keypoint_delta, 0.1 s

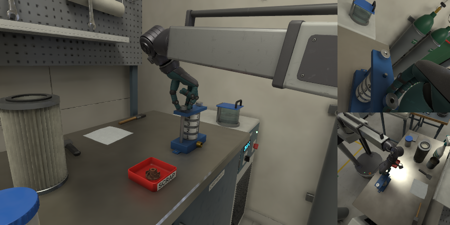R 55 153 657, -1 100 0, 93 1 36, 20, tips 14 30 122, 24 65 123, 6 66 123, -8 29 64, -17 31 56. Base. Camera 319, 1 26 96, 100 -4 0

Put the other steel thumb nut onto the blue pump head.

R500501500499500490501500508t501499500i500501500m501499500r499500500l500500501 B500500500
